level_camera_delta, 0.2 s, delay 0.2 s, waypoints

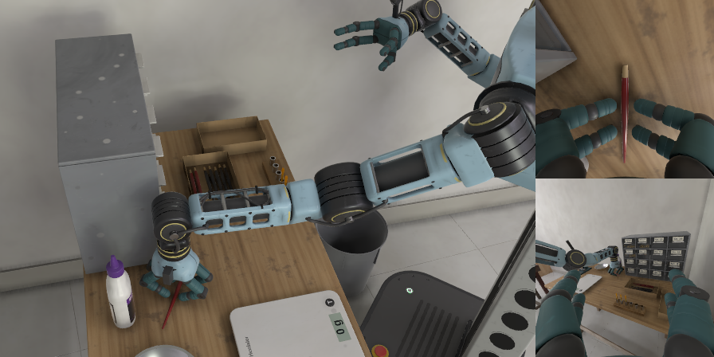R 249 666 1134, -74 7 -66, -66 10 75, 112, tips 19 -66 131, 19 66 131, -19 66 131, -19 -66 131. L -120 963 674, 0 100 0, 98 0 -20, 18, tips 19 17 109, 19 -17 109, -19 -17 109, -19 16 108. Camera 957, 4 69 72, 100 -6 0

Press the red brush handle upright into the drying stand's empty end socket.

R501500500 L500501500499500500499t500499500i500500500m500501500r500501500
